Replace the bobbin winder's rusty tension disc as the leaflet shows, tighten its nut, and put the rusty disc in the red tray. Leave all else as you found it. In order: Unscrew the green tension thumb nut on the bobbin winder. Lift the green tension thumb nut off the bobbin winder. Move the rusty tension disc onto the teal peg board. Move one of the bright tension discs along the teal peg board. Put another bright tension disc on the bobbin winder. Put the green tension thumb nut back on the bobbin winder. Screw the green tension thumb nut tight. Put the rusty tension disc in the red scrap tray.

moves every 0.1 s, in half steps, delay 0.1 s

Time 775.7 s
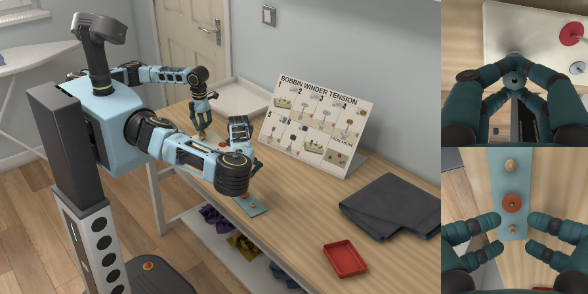C534 R514732551506600503587493550024t519480609i519520609m481520609r481480609e505667473 L475726630499600500553500415000t519503630i519496630m481497630r481503630e405678660

L496500499498648500500
L496500499498650500500
L496500499500650500500e502486502
L496500499500650498500
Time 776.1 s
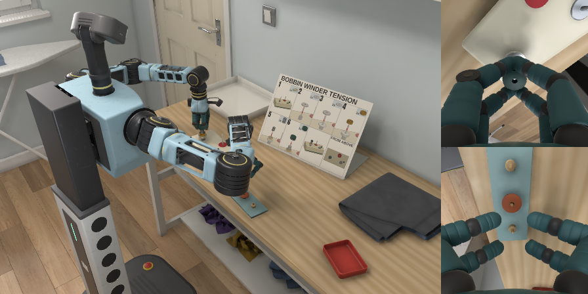C534 R515732551506600503587493550024t519480609i519520609m481520609r481480609e505667473 L475726630499600500470499405000t519503629i519496630m481497630r481503630e405676660

L496500499500648498500
L496500499498648500500
L496500499498650500500e502490500
L496500499500650500500
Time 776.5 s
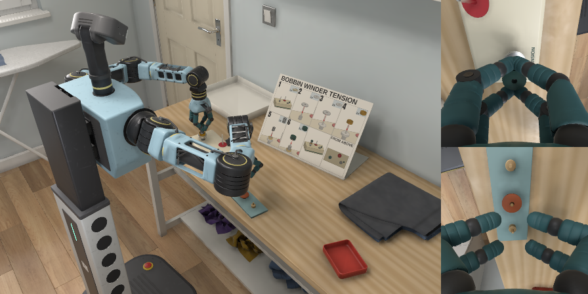C534 R514732551506600503587493550024t519480609i519520609m481520609r481480609e505667473 L475726630500600500407500463000t519502629i519496630m481497630r481503630e405674661

L496500499500650500500
L496500499500648500500
L496500499500648500500m500511495e502490500
L496500499500650500500
